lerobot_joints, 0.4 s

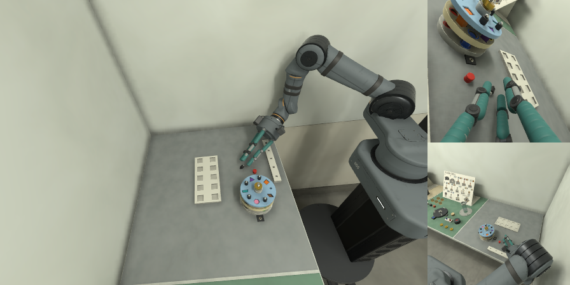R joints 95 -59 61 118 79 80 -112, 501 -155 38, 69 61 -38, 28 25 93, 28. Torso joints 746. Base. Camera 597 338 711, 3 -67 -74, -100 5 -9
{"j1.pos": 95.2, "j2.pos": -59.4, "j3.pos": 61.2, "j4.pos": 117.7, "j5.pos": 79.5, "j6.pos": 80.1, "j7.pos": -111.9, "grip.pos": 22, "t1.pos": 745.8, "forward.pos": 0.0, "left.pos": 0.0, "turn_left.pos": 0.0}

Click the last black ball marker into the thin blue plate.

{"j1.pos": 93.9, "j2.pos": -59.9, "j3.pos": 61.9, "j4.pos": 117.2, "j5.pos": 81.4, "j6.pos": 80.1, "j7.pos": -112.1, "grip.pos": 22, "t1.pos": 745.8, "forward.pos": 0.0, "left.pos": 0.1, "turn_left.pos": 0.0}
